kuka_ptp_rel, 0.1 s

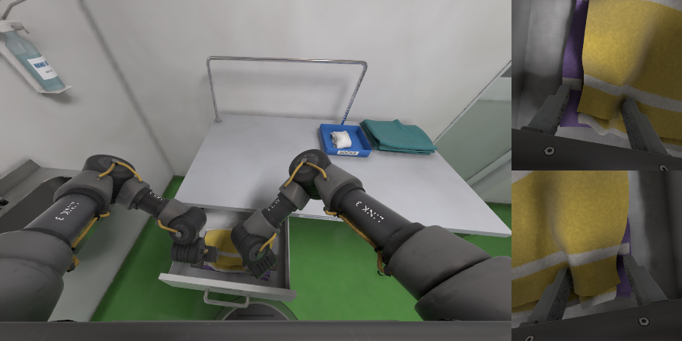R joints 75 -14 -128 110 -70 -34 42, 314 -16 693, 21 -2 -98, -11 -99 0, 61. L joints 73 22 -127 124 -61 -48 1, 340 187 691, 21 -2 -98, -11 -99 -1, 62. Torso joints 706. Base. Head 0 47. Camera 130 0 1402, 68 0 -73, 0 -100 0

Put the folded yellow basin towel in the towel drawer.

R: PTP_REL {A1 -0.02, A2 0.19, A3 -0.08, A4 0.17, A5 0.06, A6 -0.15, A7 -0.04}
R: GRIP(64.4)
L: PTP_REL {A1 -0.03, A2 0.40, A3 0.03, A4 -0.05, A5 0.34, A6 -0.01, A7 -0.63}
L: GRIP(64.6)
